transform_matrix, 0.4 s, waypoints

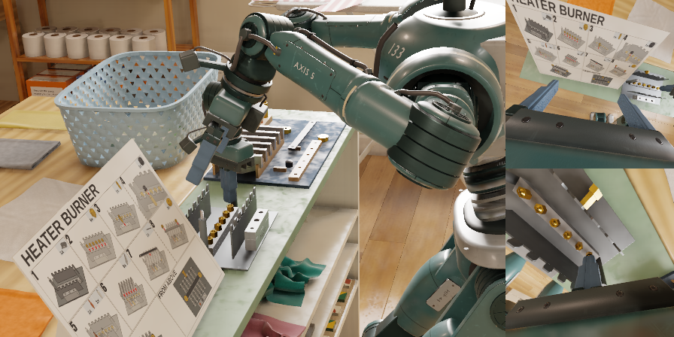R 455 -64 59, 0 0 -100, 82 -57 0, 0. L 386 336 313, 47 -3 -88, -7 -100 -1, 110. Base. Camera 88 1441 792, 19 -90 -40, -98 -18 -5
right matrix: 0.567 0.824 -0.003 0.455 0.824 -0.567 0.002 -0.064 0.000 -0.003 -1.000 0.059; gripper: 0.000
left matrix: 0.880 -0.069 0.469 0.386 -0.064 -0.998 -0.027 0.336 0.470 -0.007 -0.883 0.313; gripper: 0.110
base: 0.000 0.000 0.000

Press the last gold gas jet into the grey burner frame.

right matrix: 0.568 0.823 0.000 0.455 0.823 -0.568 0.005 -0.064 0.004 -0.003 -1.000 0.055
left matrix: 0.880 -0.064 0.470 0.386 -0.058 -0.998 -0.028 0.336 0.471 -0.003 -0.882 0.314
